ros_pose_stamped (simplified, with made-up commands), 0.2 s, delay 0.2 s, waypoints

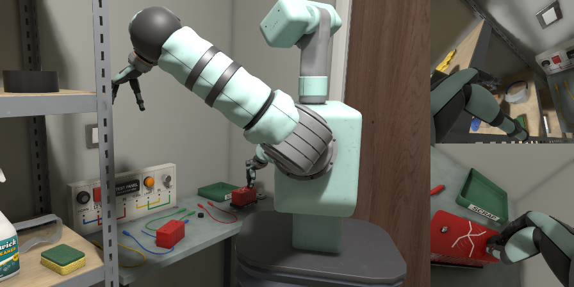R 204 -644 98, 0 0 -100, 52 -85 0, 12, tips 22 27 103, 14 56 105, 3 46 103. L 484 -22 480, 0 0 -100, -100 0 0, 81, tips 13 10 103, 18 -89 104, 3 -90 105. Base. Camera 36 862 564, 21 -96 -18, -98 -22 2
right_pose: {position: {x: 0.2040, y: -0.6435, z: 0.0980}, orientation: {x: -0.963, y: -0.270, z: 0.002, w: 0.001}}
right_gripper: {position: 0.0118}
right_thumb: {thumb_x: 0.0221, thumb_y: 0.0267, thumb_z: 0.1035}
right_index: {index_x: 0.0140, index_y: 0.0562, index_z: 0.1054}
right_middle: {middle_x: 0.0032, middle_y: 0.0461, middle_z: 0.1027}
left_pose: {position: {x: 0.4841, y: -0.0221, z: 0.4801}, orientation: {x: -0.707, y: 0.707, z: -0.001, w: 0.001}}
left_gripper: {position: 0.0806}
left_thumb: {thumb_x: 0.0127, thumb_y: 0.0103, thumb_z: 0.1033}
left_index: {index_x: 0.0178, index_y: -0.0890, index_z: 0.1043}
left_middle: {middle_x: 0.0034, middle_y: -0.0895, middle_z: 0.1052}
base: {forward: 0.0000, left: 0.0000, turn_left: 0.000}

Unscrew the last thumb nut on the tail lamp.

right_pose: {position: {x: 0.2092, y: -0.6433, z: 0.0972}, orientation: {x: -0.831, y: -0.557, z: 0.001, w: -0.002}}
right_gripper: {position: 0.0020}
right_thumb: {thumb_x: 0.0110, thumb_y: 0.0432, thumb_z: 0.0980}
right_index: {index_x: 0.0170, index_y: 0.0397, index_z: 0.1001}
right_middle: {middle_x: 0.0042, middle_y: 0.0469, middle_z: 0.1035}
left_pose: {position: {x: 0.4882, y: -0.0221, z: 0.4787}, orientation: {x: -0.707, y: 0.707, z: 0.001, w: 0.000}}
base: {forward: 0.0000, left: 0.0002, turn_left: 0.000}
